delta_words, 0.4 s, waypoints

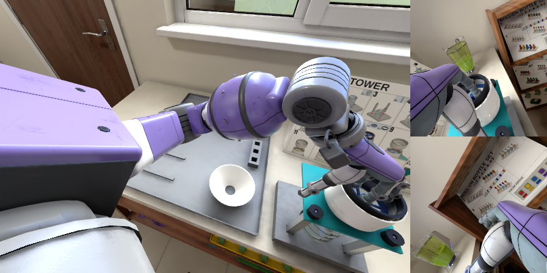R 331 403 -213, 61 0 79, 79 0 -61, 96, tips 15 -12 123, 21 106 124, 4 106 125, -13 107 122. L 261 292 124, 8 98 -17, -98 11 15, 96, tips 16 26 117, 22 -59 125, 5 -117 124, -12 -57 122. Base. Head 50 46. Camera 497, 0 72 69, 100 0 0

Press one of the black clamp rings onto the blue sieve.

R right 1 down 1 away 1 tipaway 0t500500500i500500500m500500500r500500500 L right 2 up 20 near 2 tipaway 1 cw 1t500501500i500500500m497488494r497492501 B500500500
